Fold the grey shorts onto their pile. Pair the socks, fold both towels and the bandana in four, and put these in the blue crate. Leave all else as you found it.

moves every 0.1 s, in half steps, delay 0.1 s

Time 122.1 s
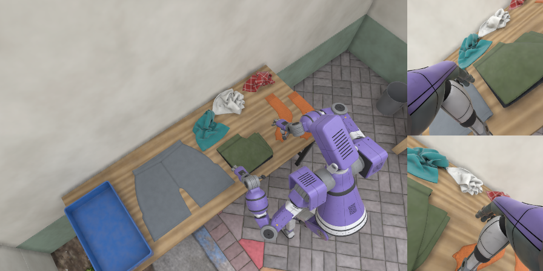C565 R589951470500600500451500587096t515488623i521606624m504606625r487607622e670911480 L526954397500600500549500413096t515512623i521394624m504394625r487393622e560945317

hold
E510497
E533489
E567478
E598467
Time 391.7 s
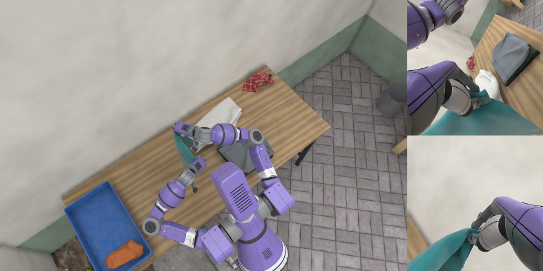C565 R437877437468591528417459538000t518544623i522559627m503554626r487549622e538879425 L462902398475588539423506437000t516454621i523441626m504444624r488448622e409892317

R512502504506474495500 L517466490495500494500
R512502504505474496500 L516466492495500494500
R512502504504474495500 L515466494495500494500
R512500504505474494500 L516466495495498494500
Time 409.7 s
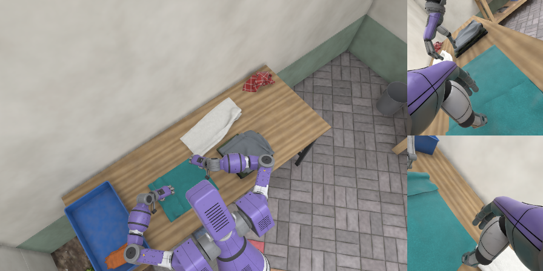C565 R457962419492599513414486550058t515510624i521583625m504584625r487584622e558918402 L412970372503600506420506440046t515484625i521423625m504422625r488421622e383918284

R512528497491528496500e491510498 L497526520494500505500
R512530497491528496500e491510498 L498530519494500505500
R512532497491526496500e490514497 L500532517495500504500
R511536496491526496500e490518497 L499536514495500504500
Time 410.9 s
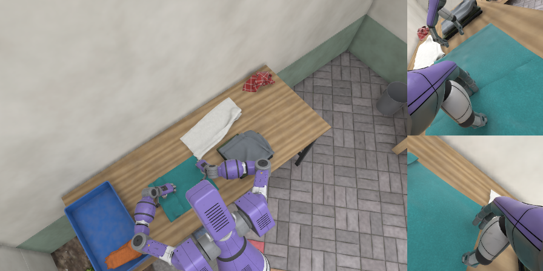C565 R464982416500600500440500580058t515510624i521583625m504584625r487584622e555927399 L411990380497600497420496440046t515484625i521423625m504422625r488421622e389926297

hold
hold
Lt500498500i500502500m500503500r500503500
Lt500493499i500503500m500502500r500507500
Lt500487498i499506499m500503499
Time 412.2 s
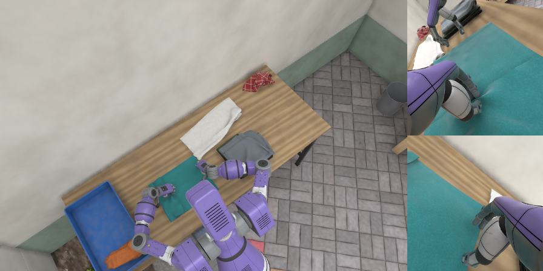C565 R465982416500600500439500580058t515510624i521583625m504584625r487584622e555928399 L411990379497600497420496440007t516459620i521439623m504434624r488434622e389926297

L498500499t501490496i500507498m501506499r500504500
Lt501487495i500509498m500506499r500504500
Lt501487495m500506499
Lt502483493i499513496m500505499r500503500
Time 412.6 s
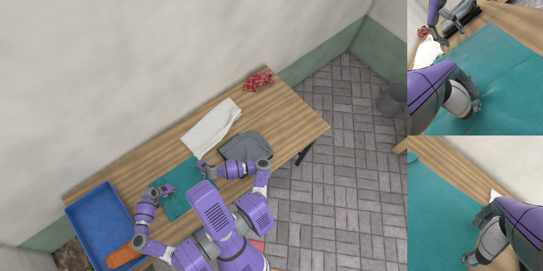C565 R465982416500600500439500580058t515510624i521583625m504584625r487584622e555928399 L411990379497600497420496440002t517457620i521440624m504439623r488439622e389926297

Lt502478490i499516494m500507498r500503500
L498500499t503476487i499518493m500508497r500503500
Lt503474486i499520492m500508497r500503500
Li499521492m501508497
Lt503474485r500502500
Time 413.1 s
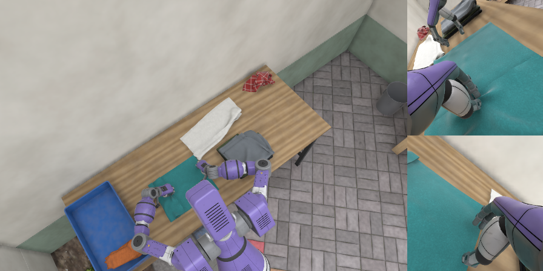C565 R465982416500600500439500580058t515510624i521583625m504584625r487584622e555928399 L411990379497600497420496440000t516456621i521440625m504442624r488443622e389926297

Lt504472484i500523490m501509496r500502500
Li499523490m500509496
hold
Lt505471483m500509496r500501500
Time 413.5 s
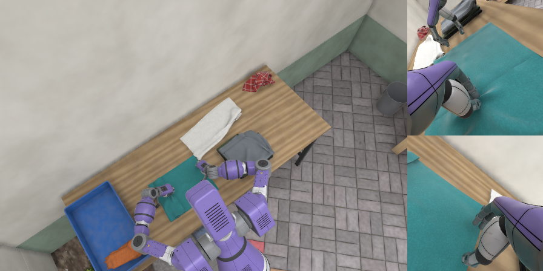C565 R465982416500600500439500580058t515510624i521583625m504584625r487584622e555928399 L411990379497600497420496440000t517456621i521440625m505443624r488445622e389926297

hold
Lt504472484i493519491m500510496r500502500
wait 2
Lt505473484i492518492m501511495
L496494499
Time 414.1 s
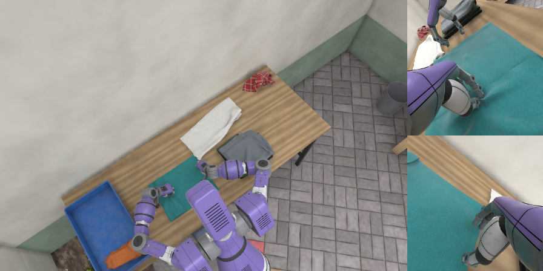C565 R465982416500600500439500580058t515510624i521583625m504584625r487584622e555928399 L411990379497600497420496440000t515453621i527445624m503442624r488447622e389926297

L494484498501500498500t505473484m501512495
L492472494504500498500t505472484i491515493r500501500
L487462490504500498500e486480482
L480458487504500495500e486476479
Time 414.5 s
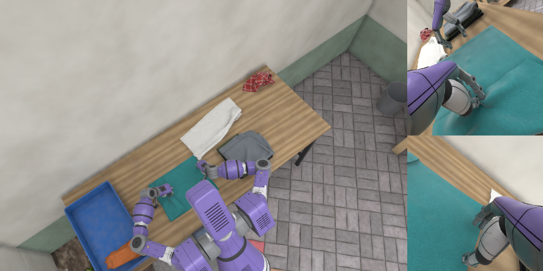C565 R465983416500600500439500580058t515510624i521583625m504584625r487584622e555928399 L409986378498600499420498440000t514452621i528448624m503442625r488447622e388925295

L475458484504500495500t506472483i492517492m502513495r500501500
L470460480505500494500
L464462475506500492500i494518491
L459468472504500491500i498521489
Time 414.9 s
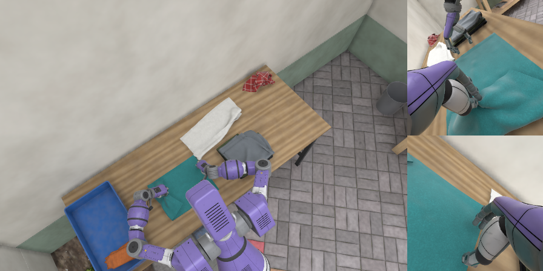C565 R465983416500600500439500580058t515510624i521583625m504584625r487584622e555927399 L403977375502600503420503440000t510451620i520445625m503441626r488448622e385920290

L456474469503500492500t510472483
L454482468505498494500
L456494469504498495500i497520490m501515493r500501500
L454506468502498497500
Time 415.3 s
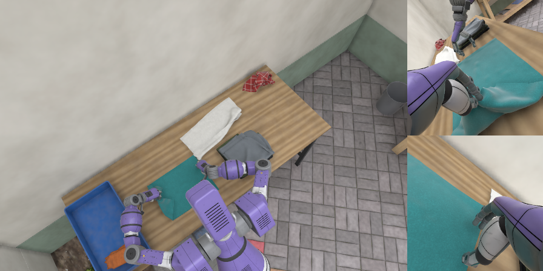C565 R465983416500600500439500580058t515510624i521583625m504584625r487584622e555927399 L394972368508600506421510440000t511451621i523447624m504441626r488448622e383919283

L454512468501498498500
L456516469500496497500
L457520468500496497500e498498483
L460526470500496500500e498498486
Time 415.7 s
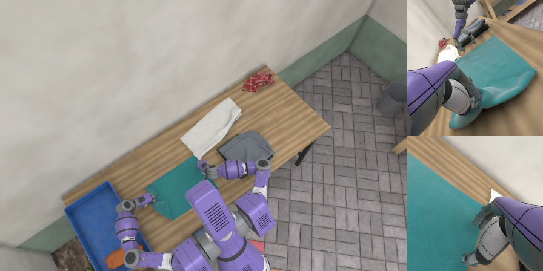C565 R465982416500600500439500580058t515510624i521583625m504584625r487584622e555927399 L384974361510599507422512438000t511451620i521446625m504441626r487449622e383919278

R500500500 L464530475499494502500
L470536477496494502500
L476536482499494502500
L481530486499496502500
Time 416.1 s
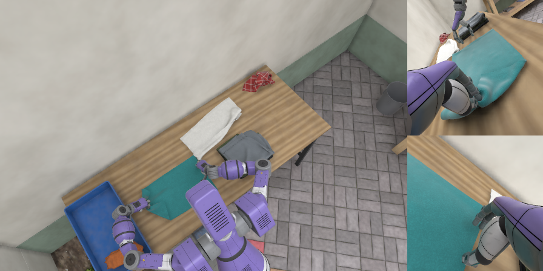C565 R465983416500600500439500580058t515510624i521583625m504584625r487584622e555928399 L377981356509599507425511435000t511451620i521446625m504441626r487449622e383920276

L486522489499498502500
L492516494499498502500
hold
hold
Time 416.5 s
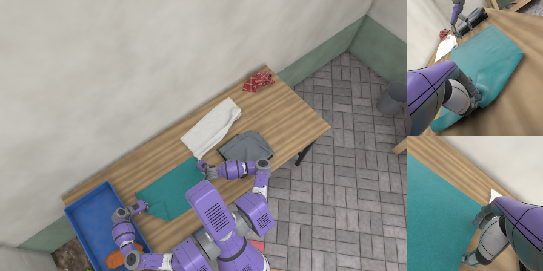C565 R465983416500600500439500580058t515510624i521583625m504584625r487584622e555928399 L374986354508599506426510434000t511451620i521446625m504441626r487449622e384922276

hold
hold
hold
R497506498500502500500
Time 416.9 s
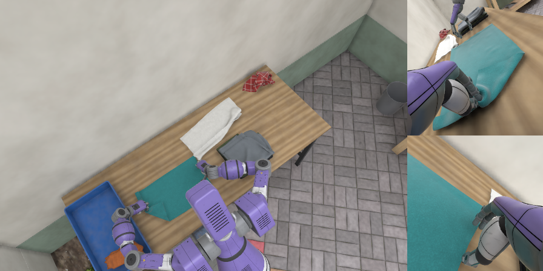C565 R465983416500600500439500580058t515510624i521583625m504584625r487584622e555928399 L374986354508600506426510434000t511451620i521446625m504441626r487449622e384922276

R495510496
R492516497500504500500
R489520494
R489522492500504500500
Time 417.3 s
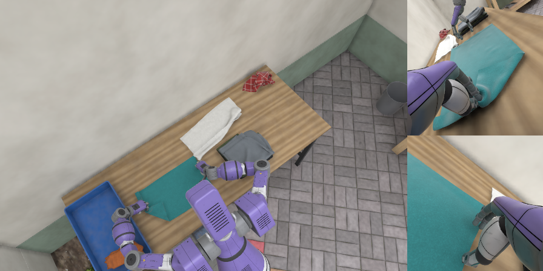C565 R463985415500600500441500581058t515510624i521583625m504584625r487584622e554929399 L374986354508600506426510434000t511451620i521446625m504441626r487449622e384922276

R492520494
R494516495500502500500
R494510498502502501500
R498506499
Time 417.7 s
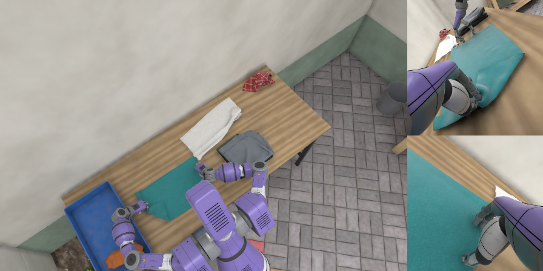C565 R461989414500600500443500582058t515510624i521583625m504584625r487584622e551932398 L374986354508600506426510434000t511451620i521446625m504441626r487449622e384922276

hold
R500500500
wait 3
R500502500
R500504500
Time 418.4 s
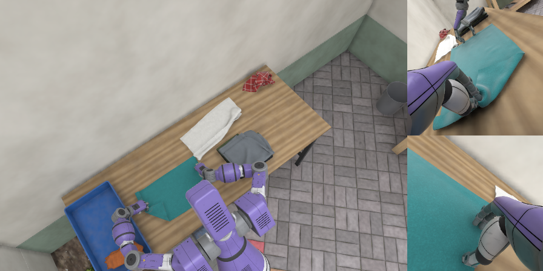C565 R461990414500600500443499582058t515510624i521583625m504584625r487584622e551933397 L374986354508600506426510434000t511451620i521446625m504441626r487449622e384922276

hold
R500502500
R500504500
hold
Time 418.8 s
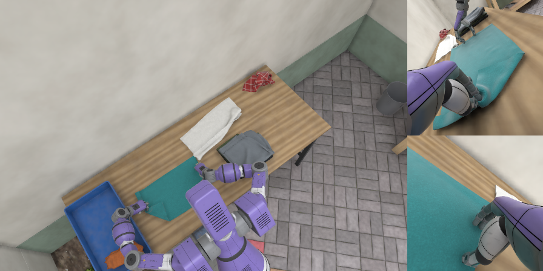C565 R461990414500600500443500582058t515510624i521583625m504584625r487584622e551933397 L374986354508600506426510434000t511451620i521446625m504441626r487449622e384922276

Rt500501500i500499500m500499500r500499500
R500502500t500503500i500498500r500494500
R500504500t500510500i500495500m500497500
Rt500503500i500498500m500499500r500496500
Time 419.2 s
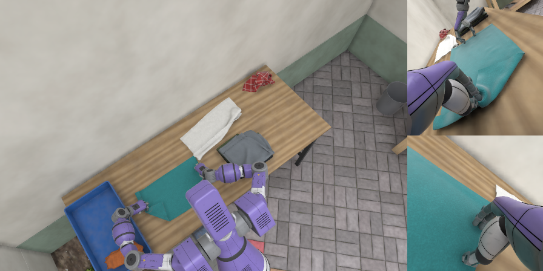C565 R461991414500600500443500582055t515512624i521582625m504583625r487581622e551933397 L374986354508600506426510434000t511451620i521446625m504441626r487449622e384922276

R500502500t500508499i500495500m500497500r500496500
R500502500t501510498i500493499m500495499r500496500
R500504500t500507499i500495500m500496500r500496500
Ri500497500m500496500r500496500
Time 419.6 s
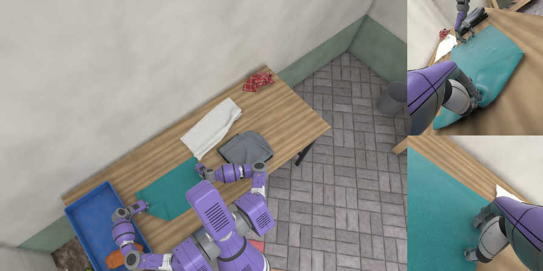C565 R461991414500600500443499582040t516522623i521575625m504579625r487576622e551933397 L374986354508600506426510434000t511451620i521446625m504441626r487449622e384922276

R500504500r500496500
Rt500499501m500497500r500496500
Ri500499500
R501504498t500498500r500498500
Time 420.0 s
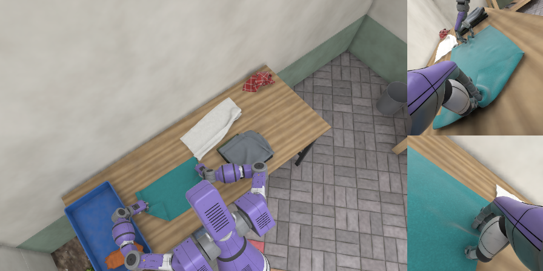C565 R461991414499600501443499582037t515523624i521574625m504576625r487571622e551934397 L374986354508600506426510434000t511451620i521446625m504441626r487449622e384922276

Rt500499500
Rt500498500
Rt500496500i500502500m500501500r500504500
Rt500494501i500504501m500502501r500508500
Rt500494501i500505501r500508500
Rt500494501m500502500
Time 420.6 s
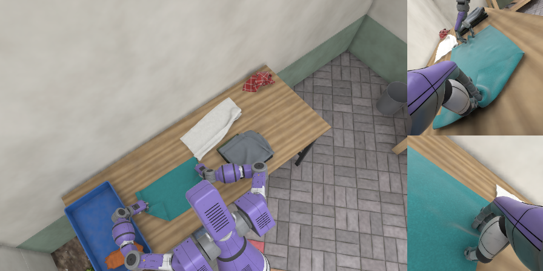C565 R461991414499600501443499582041t515519624i521575625m504576625r487575622e551934397 L374986354508600506426510434000t511451620i521446625m504441626r487449622e384922276

Rt500495501i500504500m500502500
R500506500t500495500m500502500r500501500
Rt500499500i500500499m500501500r500499500
Rt500503500i500498500m500499500r500494500
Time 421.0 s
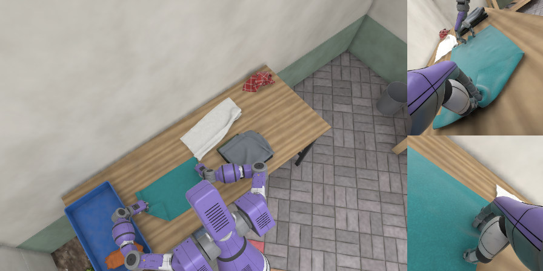C565 R461991414499600501443499582047t515516624i521578625m504578625r487578622e551934397 L374986354508600506426510434000t511451620i521446625m504441626r487449622e384922276

R501504498t501511499i500494500m500497500
Rt501519497i500490499m500495499
R502504501t502523495i500488498m500494499r500498500
Rt502522494i500486497m500492499r500496500
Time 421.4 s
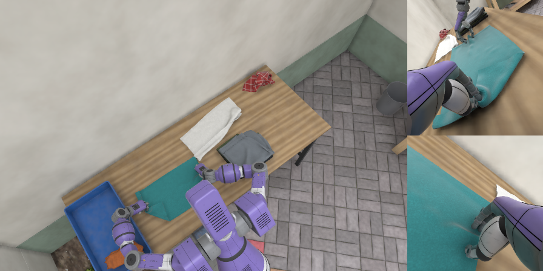C565 R461992414500600500443499582030t516528623i521571625m504575624r487572622e551934397 L374986354508600506426510434000t511451620i521446625m504441626r487449622e384922276

Rt501510497i500492498r500495500
R500504500t499500501i500497500m500496500r500494500
Rt499494503r500495500
Rt499493503i500502501m500499501r500496500
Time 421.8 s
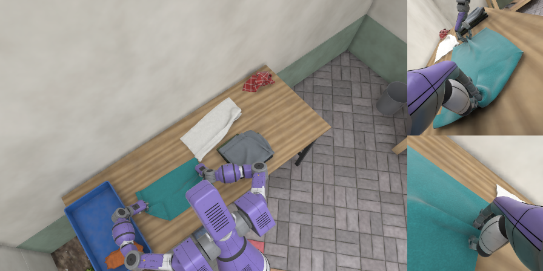C565 R461992414500600501443499582010t517540620i521562623m504568624r487567622e551934397 L374986354508600506426510434000t511451620i521446625m504441626r487449622e384922276

R501504498t499493502i500502501r500497500
Rt499494502i500503501r500499500
Rt499492502i500504502m500501501r500503500
Rt499490502i500506501m500502501r500506500
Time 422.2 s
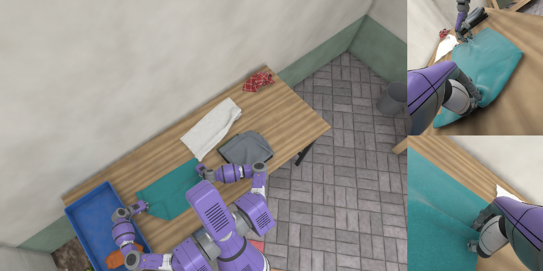C565 R461992414499600501443499582016t516534623i521564624m504568624r487564622e551934397 L374986354508600506426510434000t511451620i521446625m504441626r487449622e384922276

Rt500490502i500506501m500503501r500507500
Rt500490501i500506501
R500504500t500491501i500505501m500503501r500502500
Rt500492501i500505501
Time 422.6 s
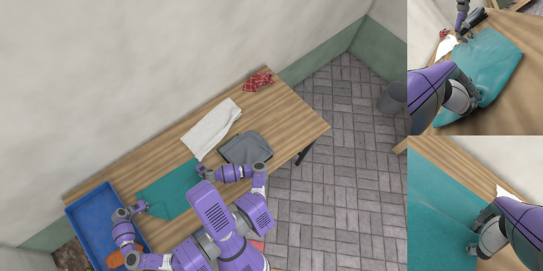C565 R461992414499600501443499582027t515526624i521568625m504569625r487571622e551934397 L374986354508600506426510434000t511451620i521446625m504441626r487449622e384922276

Rt500496501i500503501m500501501r500499500
Rt500503500i500499500m500499500r500494500
R501504498t501513497i500493498m500497499
Rt502521495i500489497m500494498r500495500
Rt502519494i500489497
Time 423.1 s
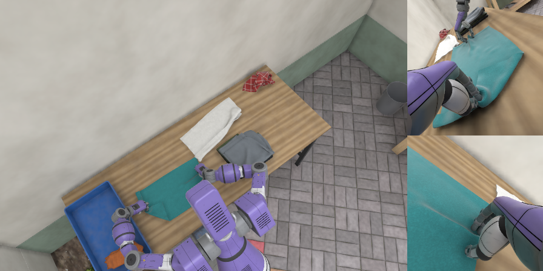C565 R461991414500600501443499582028t515526624i521568625m504569625r487566622e551934397 L374986354508600506426510434000t511451620i521446625m504441626r487449622e384922276

R500502500t502522491i500487496m500492498r500498500
Rt502517493i500489497m500493499r500497500
R500502500t501512496i499491498m500495499
R500504500t501509497i499492498r500497500
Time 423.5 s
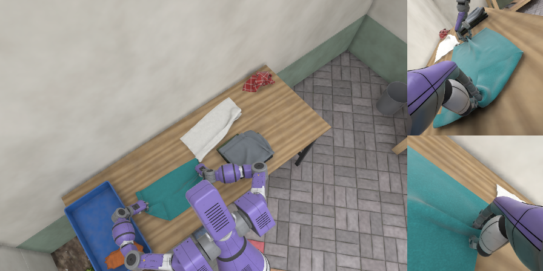C565 R461992414500600500443499582003t517542620i521560623m504562623r487563622e551934397 L374986354508600506426510434000t511451620i521446625m504441626r487449622e384922276

Rt500505499i499494499m500498500r500496500
Rt500501501i500496500m500499501
hold
Rr500498500
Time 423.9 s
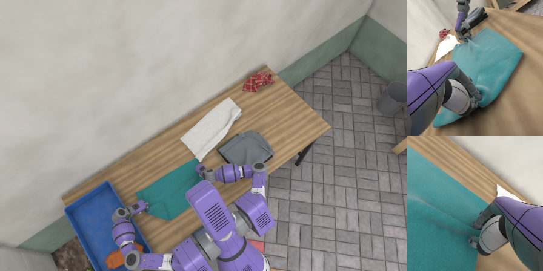C565 R461992414499600501443499582004t516541621i520560624m504561624r487559622e551934397 L374986354508600506426510434000t511451620i521446625m504441626r487449622e384922276

Rt500509497i500492498m500496499r500498500
Rt500510496r500498500
Rt502520491i499486495m501493498
Rt503526487i499482493m501492497r500499500
Rt504529484i499480491m501491496r500499500
Rt504530483i499479491m500491496r500498500
Rt504531483i500478491
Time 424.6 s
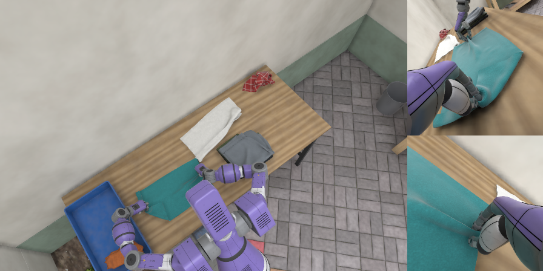C565 R461992414499600501443499582001t516542622i520559625m504558624r487556622e551934397 L374986354508600506426510434000t511451620i521446625m504441626r487449622e384922276

hold
Rm501491497r500499500
Rt506531482i504477490m501490496r500498500
Rt506532482
Ri503476490
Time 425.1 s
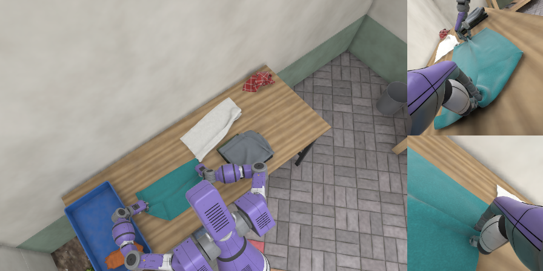C565 R461992414499600501443499582001t515542622i517559625m503557624r487554622e551934397 L374986354508600506426510434000t511451620i521446625m504441626r487449622e384922276

hold
hold
R500490500498500499500r500499500 L499490502500498500500
R500476500 L498480503
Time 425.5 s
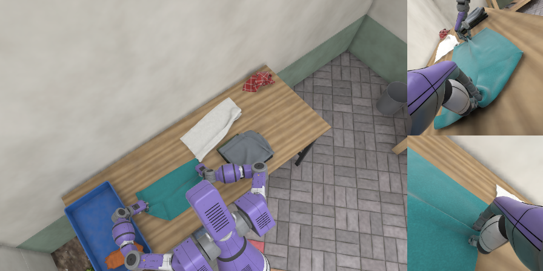C565 R461991414500600501443499582001t516542622i519559625m503556624r487553622e551934397 L374986354508600506426510433000t511451620i521446625m504441626r487449622e384922276

R498462503498500499500t504533482 L495468504500496497500
R496454505m501490496 L495460504500494497500
R496450509i500475489 L494454505501492498500
R494448511t504533481m501489495 L491452508501492498500
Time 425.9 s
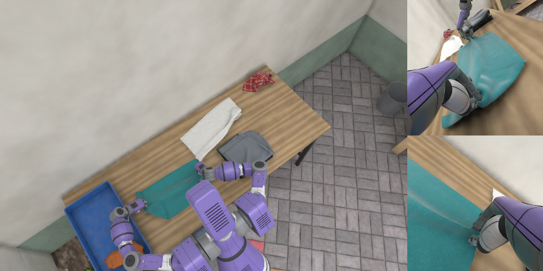C565 R461983414500600500443500582001t516542623i520559626m503556625r487552622e551931398 L373978355509599507428511431000t510451620i521446625m504441626r487449622e383920275

R490448513502500501500r500499500 L489450512504492495500
R488450516t504534481 L486450515508492493500e496482499
R484448521503500502500 L485450516510490493500
R482450524503500502500e485476514 L483452520509490494500
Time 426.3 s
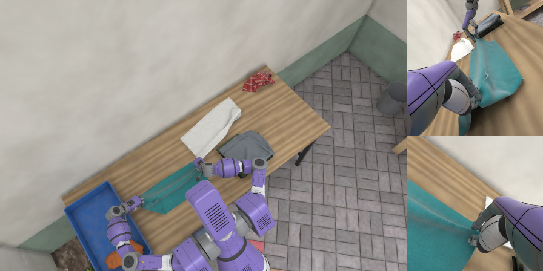C565 R459972418499600501443499582000t517542623i521559626m503556625r487551622e549927401 L371967358512599511433516427000t510451620i521446625m504441626r487449622e382916274

R482456524504500501500i499474488 L482456521508492493500
R481460526503500502500m501489495r500499500 L480458523508492493500
R477462528503500502500i499473488 L479462524508492493500
R476464529503500502500 L478464526509494494500
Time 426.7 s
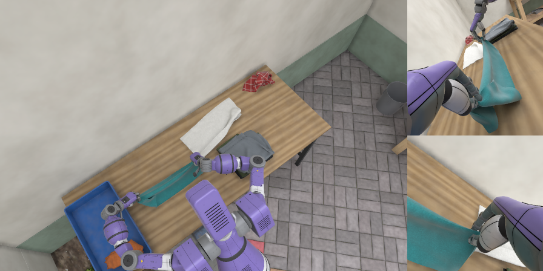C565 R454962423498600503443496582000t516542623i520560626m503556625r487551622e546923403 L367957363516597518439524424000t510451620i521446625m504440626r488449622e381914276

R475466534505500504500 L476466529510494493500
R474470535t504534480m502488494 L473468530509494492500
R476476532503500502500 L474474528506496495500
R478480529 L478480526505496496500
